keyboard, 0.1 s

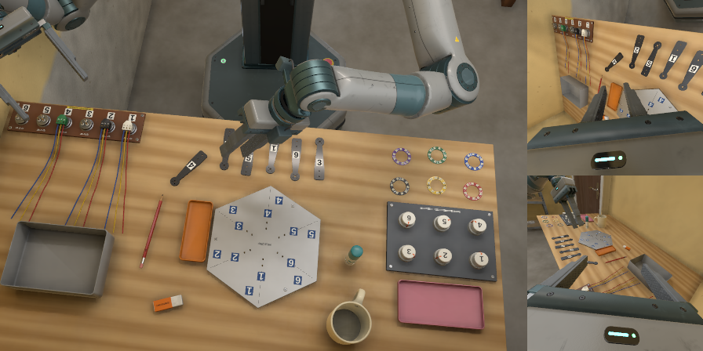R -423 874 510, 61 41 -68, -73 -5 -68, 128. L -60 946 419, -55 83 -9, 79 56 25, 40. Camera 1108, 0 93 36, 100 0 0

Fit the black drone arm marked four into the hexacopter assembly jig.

L> a9 f6 w1 k2 e3 l2
